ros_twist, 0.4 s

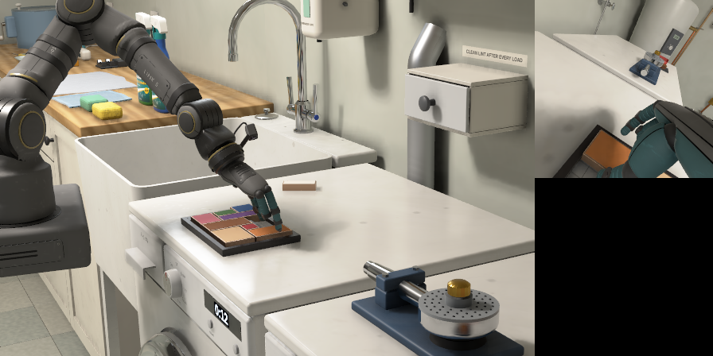R 482 -156 889, 34 6 -94, 20 -98 1, 34, tips 12 7 104, 12 69 106, 5 37 55. Base. Camera 127 -1579 1373, 23 93 -27, 97 -25 -4

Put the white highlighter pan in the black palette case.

twist: {linear: {x: 0.033, y: 0.069, z: 0.023}, angular: {x: -0.07, y: 0.15, z: 0.61}}
gripper: {position: 0.039}
thumb: {thumb_x: 0.000, thumb_y: 0.000, thumb_z: 0.000}
index: {index_x: 0.000, index_y: 0.000, index_z: 0.000}
middle: {middle_x: 0.000, middle_y: 0.000, middle_z: 0.010}
cmd_vel: {linear: {x: 0.000, y: 0.000}, angular: {z: 0.000}}
